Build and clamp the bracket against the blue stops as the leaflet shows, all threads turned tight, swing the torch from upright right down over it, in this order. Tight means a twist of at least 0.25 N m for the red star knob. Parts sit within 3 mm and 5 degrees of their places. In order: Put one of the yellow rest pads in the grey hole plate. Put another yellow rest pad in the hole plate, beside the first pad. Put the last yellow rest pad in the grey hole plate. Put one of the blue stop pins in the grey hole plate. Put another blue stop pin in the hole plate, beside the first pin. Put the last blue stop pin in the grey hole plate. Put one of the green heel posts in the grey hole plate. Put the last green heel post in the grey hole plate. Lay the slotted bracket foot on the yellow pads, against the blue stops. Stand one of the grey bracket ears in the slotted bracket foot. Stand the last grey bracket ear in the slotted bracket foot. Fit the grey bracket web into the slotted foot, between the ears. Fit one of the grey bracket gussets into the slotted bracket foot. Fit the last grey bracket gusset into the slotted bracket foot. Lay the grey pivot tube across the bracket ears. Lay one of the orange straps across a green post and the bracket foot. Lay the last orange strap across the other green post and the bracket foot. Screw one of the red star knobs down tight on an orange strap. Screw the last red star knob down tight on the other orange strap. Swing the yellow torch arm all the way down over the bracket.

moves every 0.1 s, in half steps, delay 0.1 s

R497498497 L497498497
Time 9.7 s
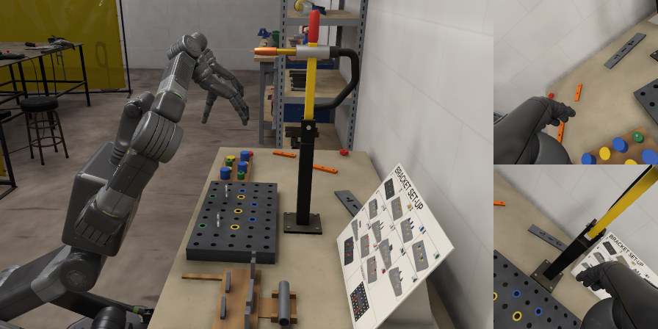C523 R485585544500600500600500502096t515488623i521606624m504606625r487607622l472604602e450575475 L481593641500600500400500498096t515512623i521394624m504394625r487393622l472396602e424607673

R498500482 L500506492500506500500
R500502459 L504518484500514500500
R503506421 L508538471500528500500
R508510389 L513554460500540500500
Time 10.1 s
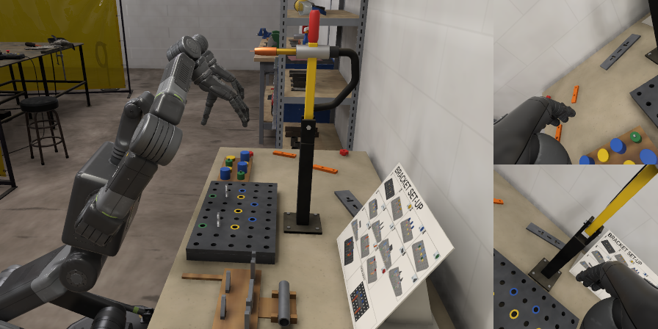C523 R486585540500600500600500502096t515488623i521606624m504606625r487607622l472604602e450575472 L482595640500600500400500504096t515512623i521394624m504394625r487393622l472396602e425608674

R509518365 L516570451500550500500
R507522355e480550387 L518578446500554500500
R507526353e471558388 L518582446500558500500
R507530350e467564392 L518582446499558499500
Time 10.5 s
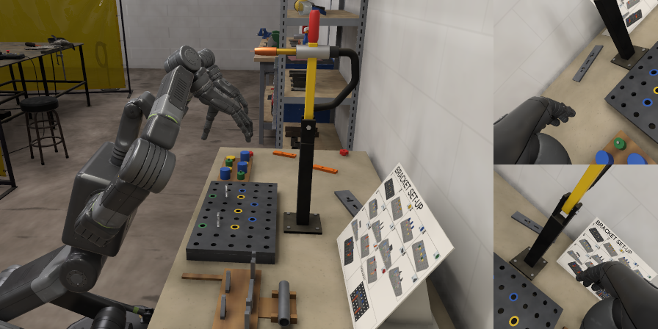C523 R488589515500600500600500502096t515488623i521606624m504606625r487607622l472604602e449583453 L485609631499600501407499535096t515512623i521394624m504394625r487393622l472396602e425615676

R508536351e466572399 L518580446499556499500
R507538353e461574408 L518576449499554499500
R507542355e455576416 L514564456500546500500
R509544357e453578425 L510548469500534500500
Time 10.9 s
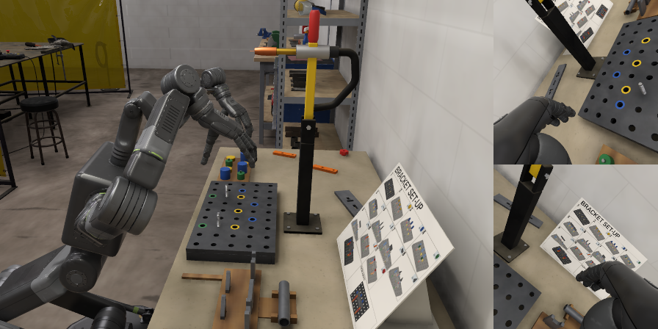C523 R490596487500600500600500502096t515488623i521606624m504606625r487607622l472604602e442596433 L489624621500600500426500567096t515512623i521394624m504394625r487393622l472396602e426622678

R507546361e450576434 L505528480499520499500
R508548370e450570445
R505542389
R503534415 L497498500500500500500
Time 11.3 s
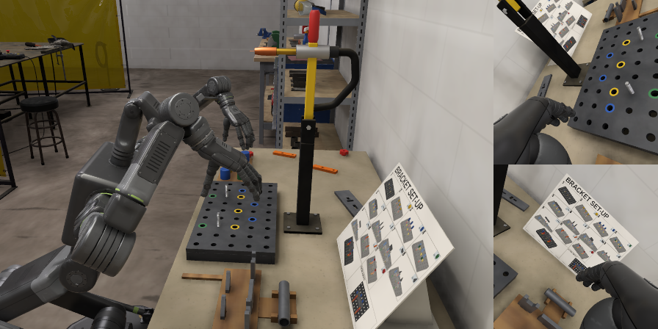C523 R493607459499600500600501502096t515488623i521606624m504606625r487607622l472604602e431613418 L490629617501600500434500575096t515512623i521394624m504394625r487393622l472396602e427624678

R501520449
R501508476
hold
L499498501
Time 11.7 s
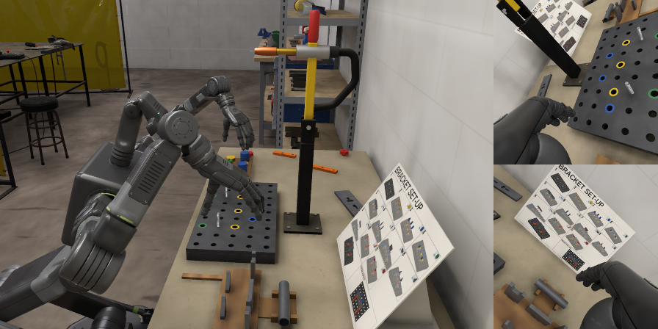C523 R493609452500600500600500502096t515488623i521606624m504606625r487607622l472604602e428617416 L490629617500600500434500575096t515512623i521394624m504394625r487393622l472396602e427624678

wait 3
R496496502 L497496500
R496494502
hold
hold
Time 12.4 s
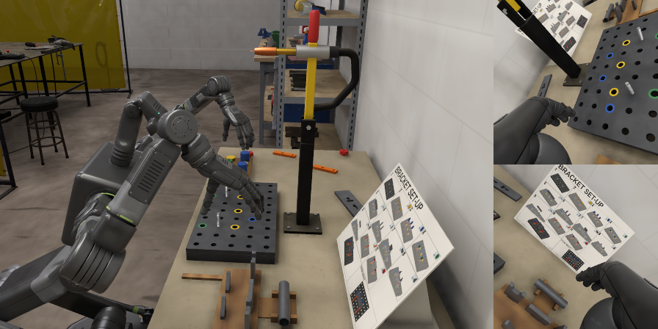C523 R493609452500600500600500502096t515488623i521606624m504606625r487607622l472604602e428617416 L490629617500600500434500575096t515512623i521394624m504394625r487393622l472396602e427624678

hold
L497498500
Lr500502501
Li501500500m501500500r500525500l501510505
Li502500500m502500500r501555484l504540505
Lr502561458l507563484
Li502500500r502540445l506553458
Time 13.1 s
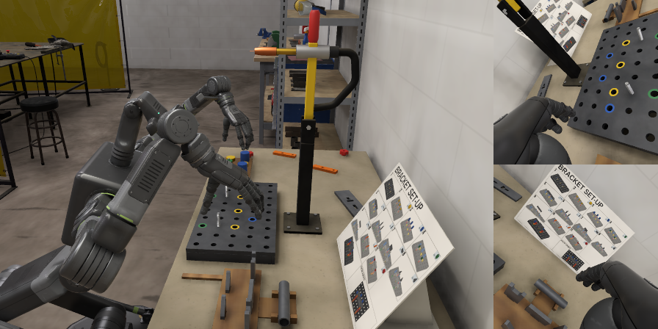C523 R493609452500600500600500502096t515488623i521606624m504606625r487607622l472604602e428617416 L490629617500600500434500575096t515512623i522395624m505394625r488433616l474421610e427624678

Lr501514460l503526456
Ll501504471
Lr501500496
hold
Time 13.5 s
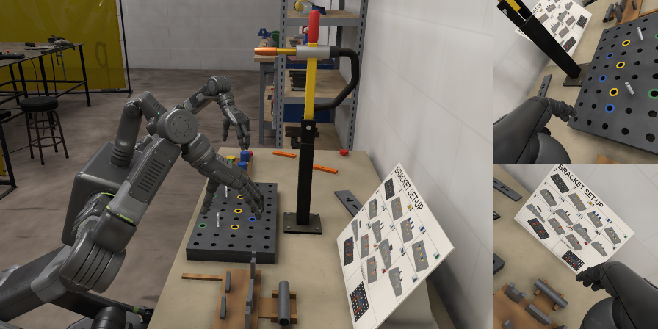C523 R493609452500600500600500502096t515488623i521606624m504606625r487607622l472604602e428617416 L490629617500600500434500575096t515512623i524395624m506394625r489460567l479461564e427624678

Rr500498500 Ll500500498
Ri501500500m501500500r500475500l501490505
Ri502500500m502500500r501445484l504460505
Rr502440459l507437484
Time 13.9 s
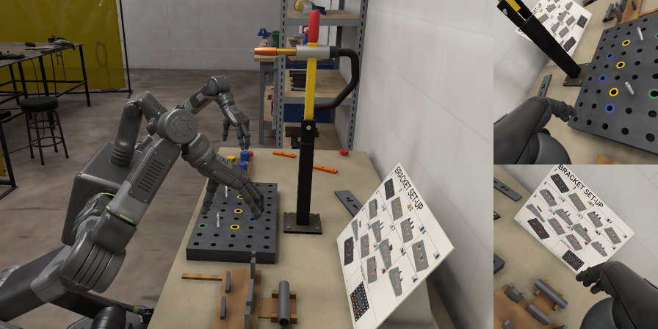C523 R493609452500600500600500502096t515488623i522605624m504606625r487593622l472599605e428617416 L490629617500600500434500575096t515512623i524395624m506394625r490460566l478461560e427624678

Ri502500500r502460446l506447458
Rr501486460l503474456
Rr501498482l501496471
hold
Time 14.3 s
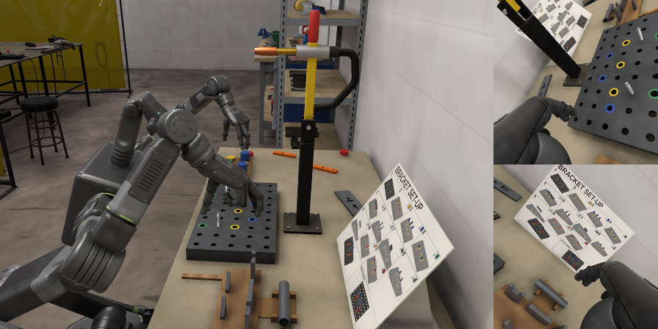C523 R493609452500600500600500502096t515488623i524605624m506606625r490540568l479539564e428617416 L490629617500600500434500575096t515512623i524395624m506394625r490460566l478461560e427624678

R499500501r501500498
Rr500500499l500500498
L499500501e499492499
Le494490500
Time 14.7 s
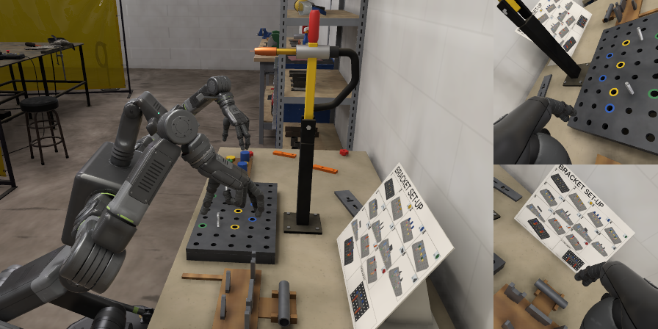C523 R493609453500600500600500502096t515488623i524605624m506606625r490540566l479539560e428617416 L490629617500600500434500575096t515512623i524395624m506394625r490460566l478461560e427624678

R497498500e490490496 Le490486502
Re487490496 Le490484502
R500500500e484486496 Le487480502
Re484484496 Le487480502
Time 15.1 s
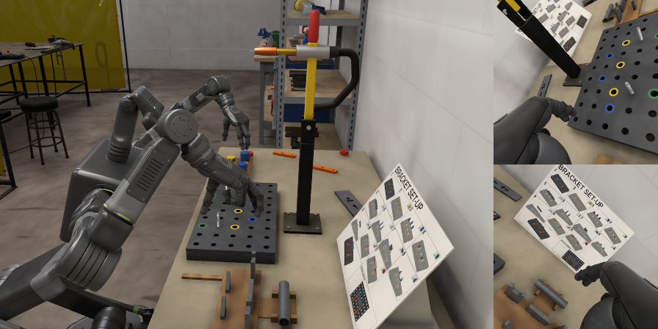C523 R493609453500600500600500502096t515488623i524605624m506606625r490540566l478539560e426615415 L490629617500600500434500575096t515512623i524395624m506394625r490460566l478461560e425622678

Re481480493 L500500500500500500500e486476500
Re479478494 Le484472502
Re476476494 Le482468502
Re476476494 Le482468502
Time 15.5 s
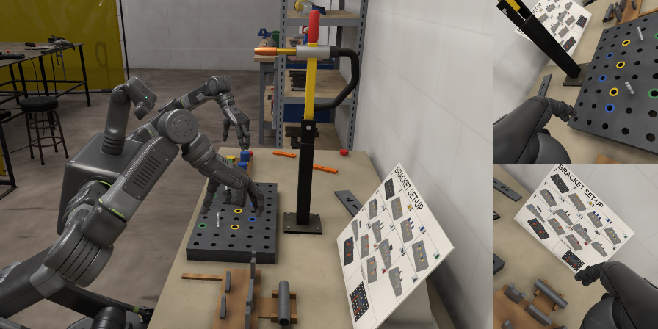C523 R493609452500600500600500502096t515488623i524605624m506606625r490540566l478539560e422610414 L490629617500600500434500575096t515512623i524395624m506394625r490460566l478461560e422616679

R500500500e474472495 Le482464502
Re473468494 Le480462501
Re472466495 Le480460501
Re474466495 Le482460502
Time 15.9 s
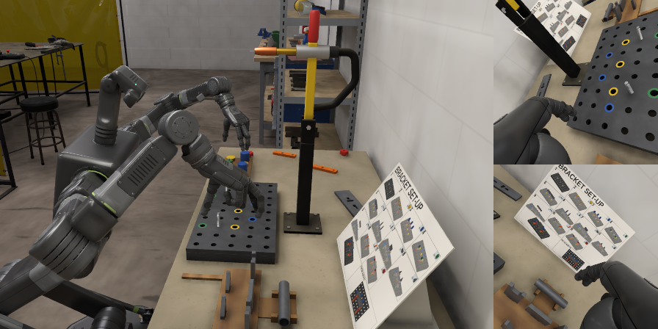C523 R493609452499600500600501502096t515488623i524605624m506606625r490540566l478539560e418606413 L490629617500600500434500576096t515512623i524395624m506394625r490460566l478461560e419611679

R497500500e474466495 Le483462500
Re474464495 Le483460500
Re473460497 Le483456500
Re476464496 Le486460500
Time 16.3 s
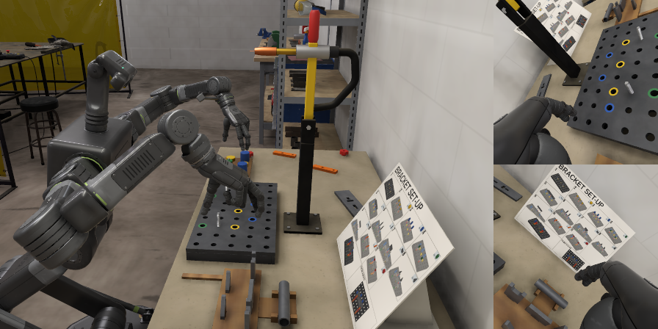C523 R493609452499600500600501502096t515488623i524605624m506606625r490540566l478539560e413599412 L490629617500600500434500575096t515512623i524395624m506394625r490460566l478461560e415603679

Re479466496 L497498500e489464500
Re482466496 Le489462500
Re480460498 Le487456499
Re480458498 Le490456499
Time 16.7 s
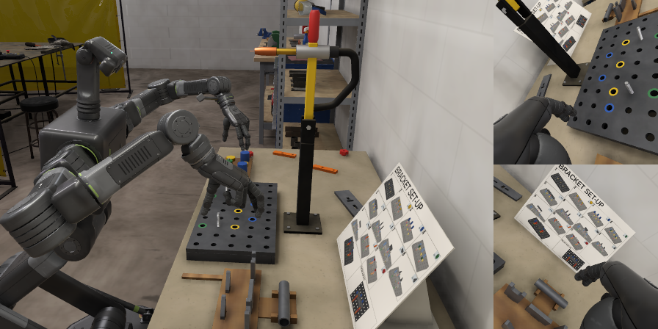C523 R493609452499600500600501502096t515488623i524605624m506606625r490540566l478539560e409593412 L490629617500600500434500575096t515512623i524395624m506394625r490460566l478461560e413596679

R497498500e480460498 Le491458497
Re483462498 Le493462499
Re484462499 Le494462497
Re487464499 Le494464497
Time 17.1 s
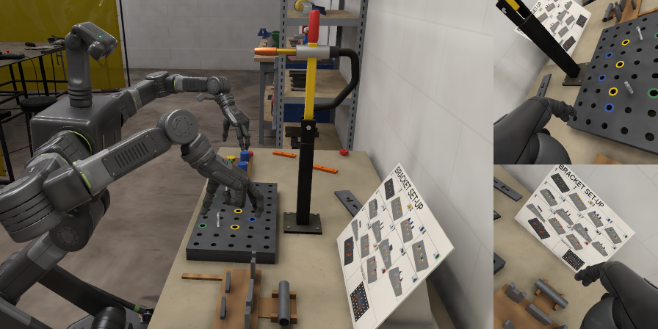C523 R493609452500600500600500502096t515488623i524605624m506606625r490540566l478539560e406585411 L490629617500600500434500575096t515512623i524395624m506394625r490460566l478461560e411588679

Re489466497 Le496464499
Re490462499 Le497462497
Re487456499 Le497458497
R499498501e490456499 L499498501e498458496
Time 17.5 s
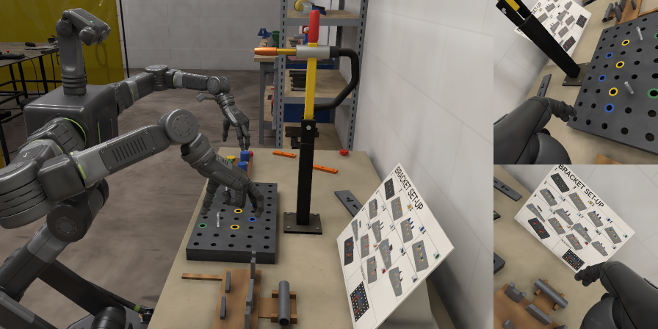C523 R493609452500600500600500502096t515488623i524605624m506606625r490540566l478539560e404578411 L490629617500600500434500575096t515512623i524395624m506394625r490460566l478461560e411581678

Re490456499 Le500458497
Re492456500 Le500458497
Re493460499 Le501464496
Re494464500 Le503468494
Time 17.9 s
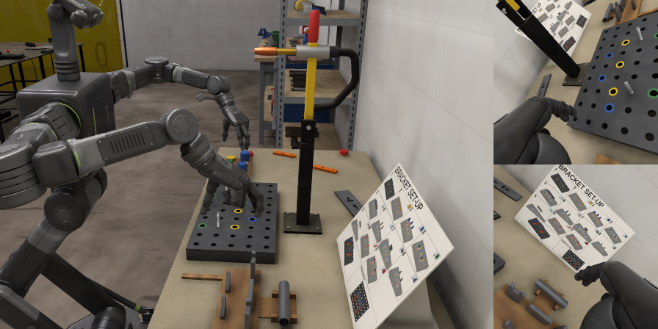C523 R493609452500600500600500502096t515488623i524605624m506606625r490540566l478539560e402569411 L490629617500600500434500575096t515512623i524395624m506394625r490460566l478461560e411573677

Re496462499 L499496499e503466497
R500496500e497460500 Le504462496
Re497464500 Le504466496
Re497470500 Le503472497
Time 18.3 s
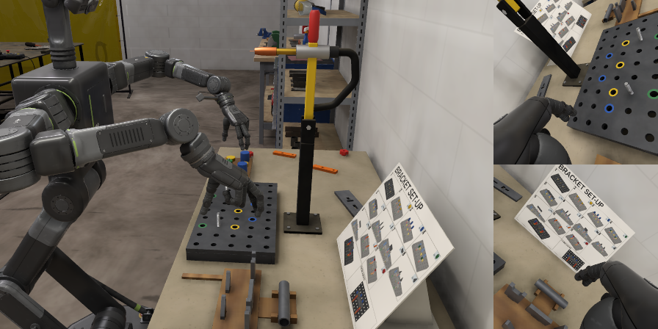C523 R493609452500600500600500502096t515488623i524605624m506606625r490540566l478539560e401560411 L490629617500600500434500575096t515512623i524395624m506394625r490460566l478461560e412564677

Re499476499 L499498501e503480497
Re500478500 L499496501e501482499
R497496500 Le501484499
R497498500
